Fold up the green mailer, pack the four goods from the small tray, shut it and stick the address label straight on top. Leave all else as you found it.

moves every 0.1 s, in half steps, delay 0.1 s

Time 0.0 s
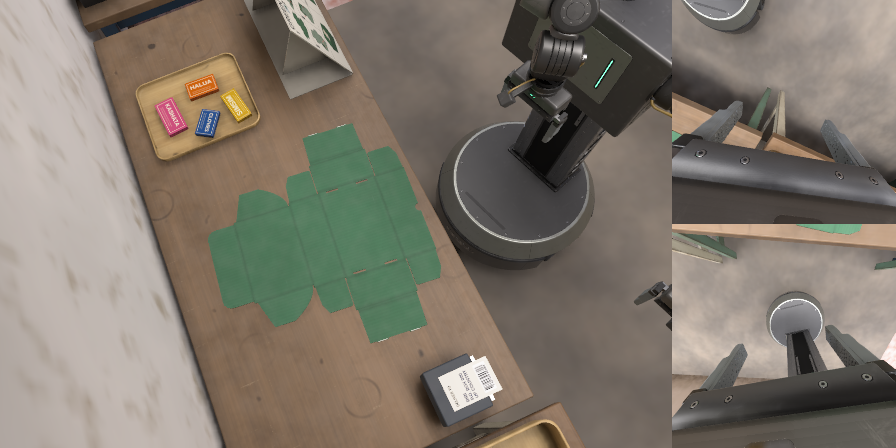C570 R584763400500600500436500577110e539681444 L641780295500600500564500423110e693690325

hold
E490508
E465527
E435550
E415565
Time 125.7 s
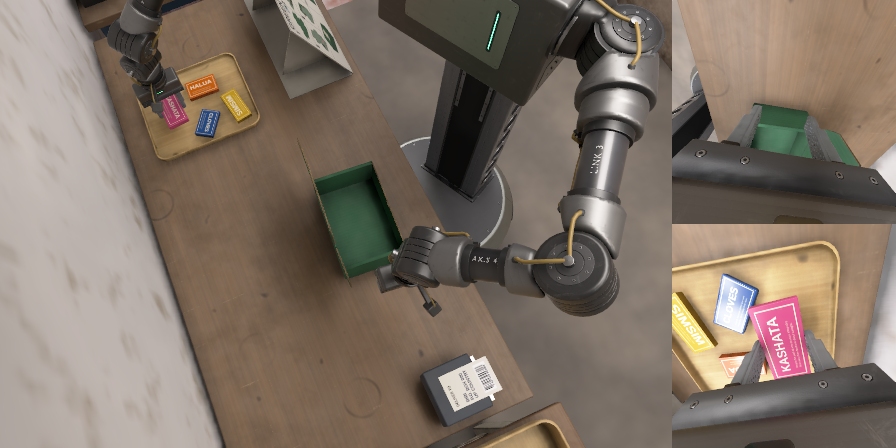C570 R373819450499600500411500454054e409709480 L514797324487599510405491469061e573696299

R604456464499506498500
R604462464500504497500e500472521
R608468466
R610476472502498499500
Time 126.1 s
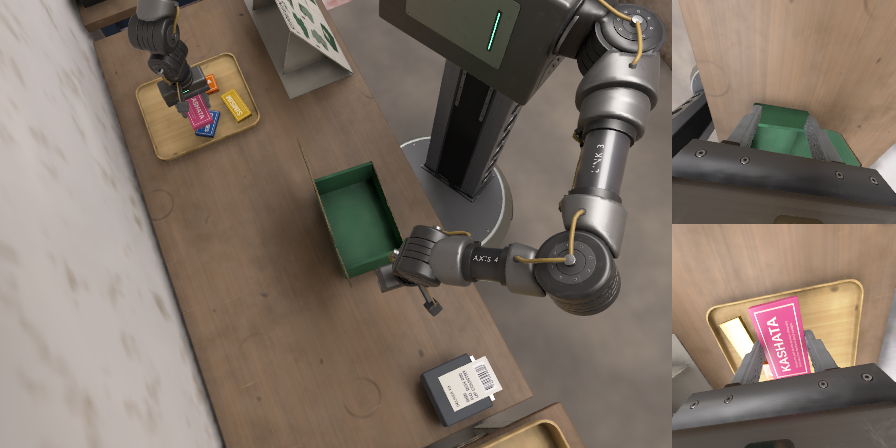C570 R394810443500600500410499457054e409703489 L515797324487599510405491469061e573696299

R612484478500492500500
R612490480499488498500
R616496482500486497500
R615500483502486499500e496512461
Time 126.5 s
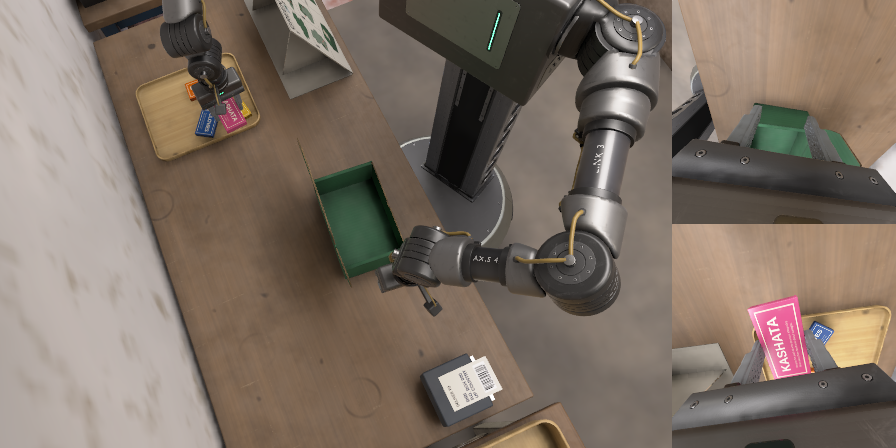C570 R417807438500600499412499452054e409702489 L515797324487599510405491469061e573696299

R615500483500486500500e496510449
R615500483500486500500
R615498483499486498500
R613500485502488499500
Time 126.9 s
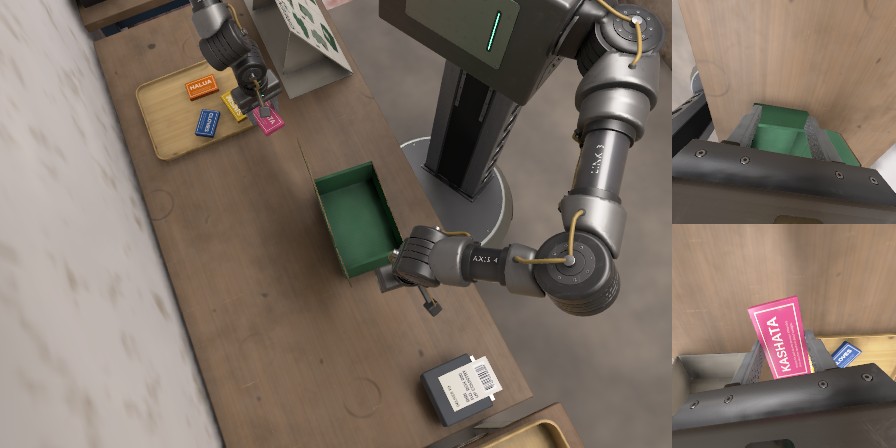C570 R440807435499600500417499444054e409705479 L515797324487599510405491469061e573696299

R615500483502488499500
R613500482502486499500e522534376
R612498478500484500500e534532361
R607496469e550528346
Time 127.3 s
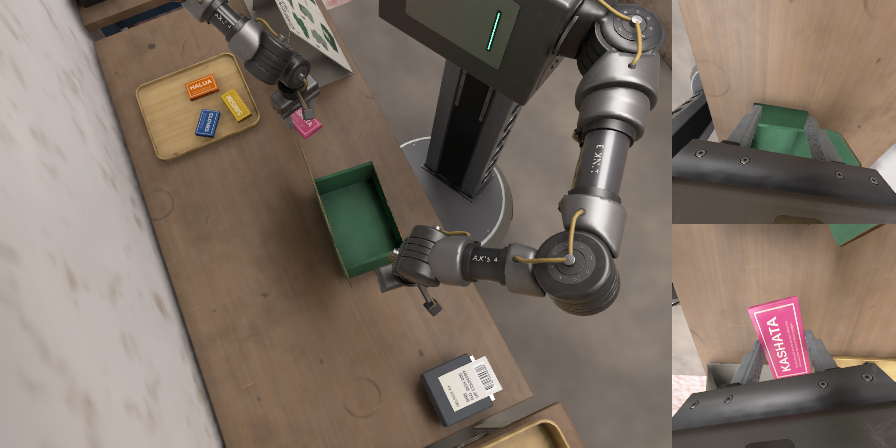C570 R463807432500600500423500436054e411711458 L515797324487599510405491469061e573696299

R586490447500516500500e556514360
R564486424502544499500e555492379
R546484406502560499500e550478402
R537488395500558500500e545476417
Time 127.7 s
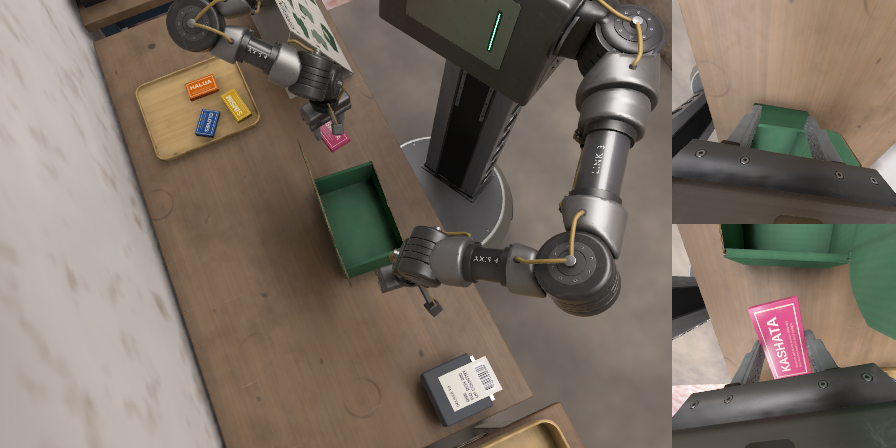C570 R479805420500600500414500449054e422714430 L515797324487599510405491469061e573696299

R533492390499536498500e546482431
R534500392499514498500e549490437
R537502392
R537506392
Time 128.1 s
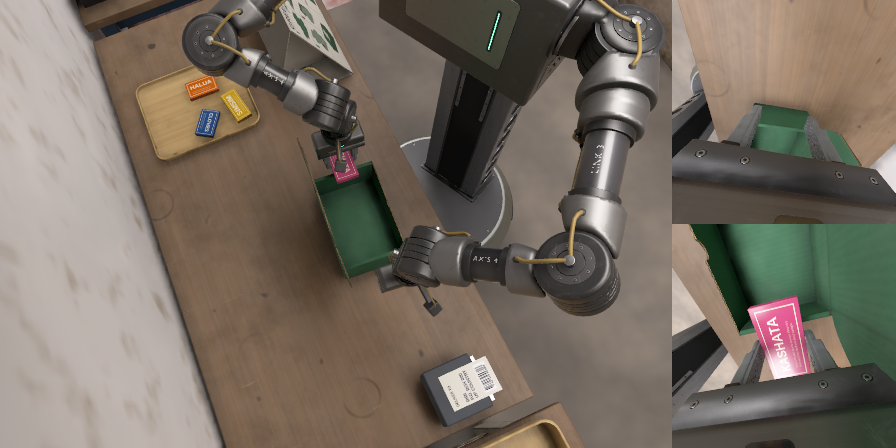C570 R486804398500600501405500470054e432711414 L515797324487599510405491469061e573696299

R537516395
R534530405
R523562435
R511590467e539562490
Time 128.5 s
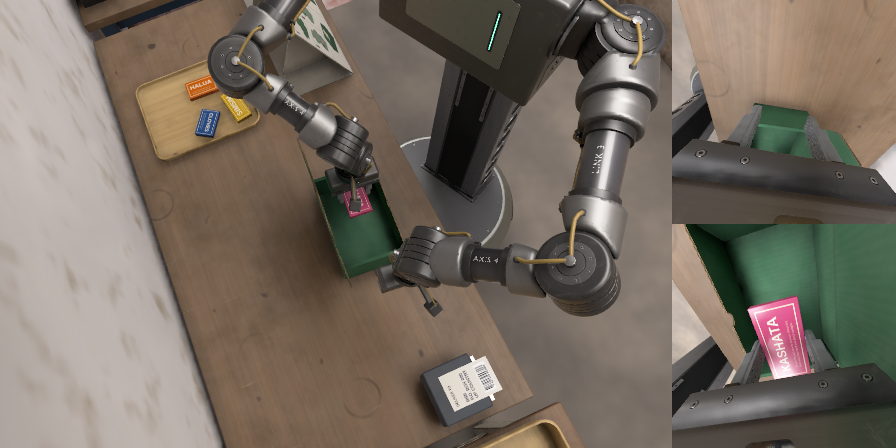C570 R493809377501600501405501469054e443713403 L515797324487599510405491469061e573696299

R501602492e527564503
R498594501
R498574504
R498548504
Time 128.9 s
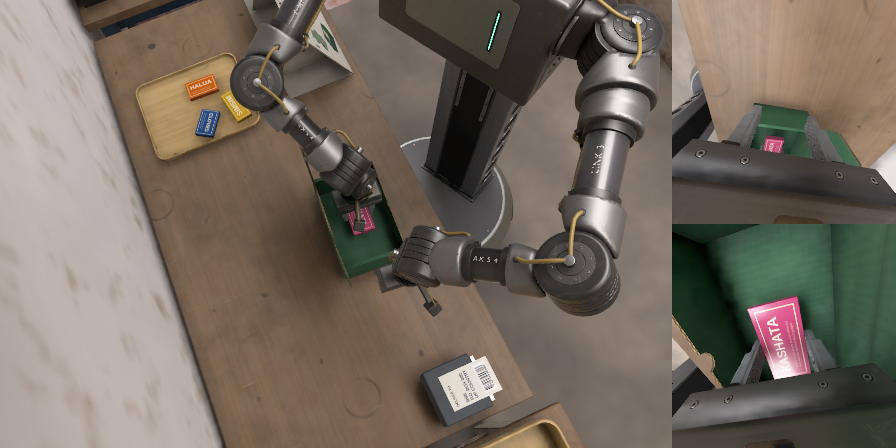C570 R494828375501600500405501469054e450725402 L515797324487599510405491469061e573696299

R500524503
hold
hold
hold
R500500500
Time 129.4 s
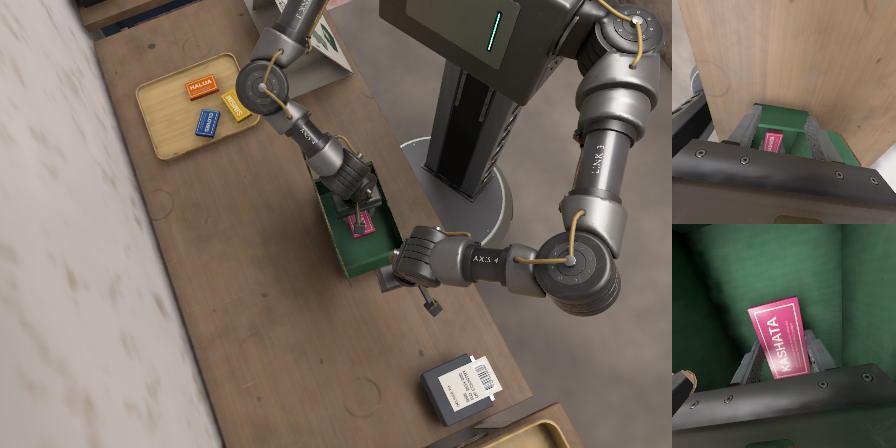C570 R494833375500600500405500469054e451729404 L515797324487599510405491469061e573696299

R500500500500500500514
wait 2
R500486500
R500472500
R500462500
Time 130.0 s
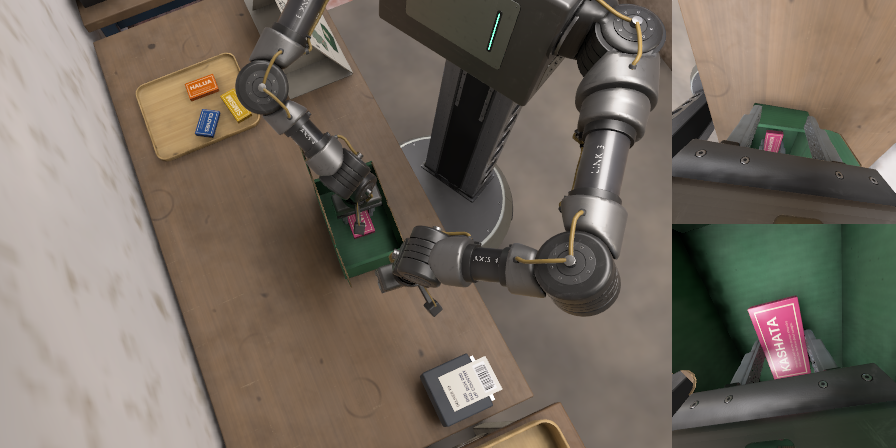C570 R494832375500600500405500469054e451729404 L515797324487599510405491469061e573696299

R500460500
R500460500
R498462501501500502500
R500462500e495470491
